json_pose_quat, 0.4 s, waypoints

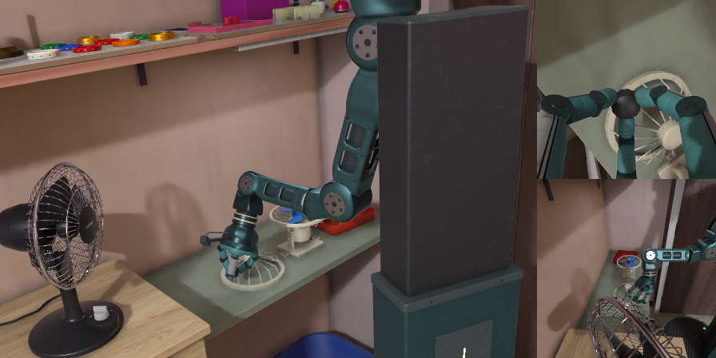R 415 253 854, 38 15 -91, 82 -52 25, 23, tips 0 -20 152, 16 10 152, -18 10 152. Base. Camera -799 524 1549, 89 -29 -34, -33 -94 -9
{"arm": {"position": [0.415, 0.253, 0.854], "rotation": [0.029, 0.846, 0.491, 0.205], "gripper": 0.023, "thumb": [0.000, -0.020, 0.152], "index": [0.016, 0.010, 0.152], "middle": [-0.018, 0.010, 0.152]}, "base": [0.000, 0.000, 0.000]}

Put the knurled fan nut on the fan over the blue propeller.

{"arm": {"position": [0.438, 0.219, 0.875], "rotation": [0.146, 0.595, 0.749, 0.253], "gripper": 0.009, "thumb": [0.000, -0.006, 0.145], "index": [-0.002, -0.001, 0.141], "middle": [0.000, 0.000, 0.141]}}
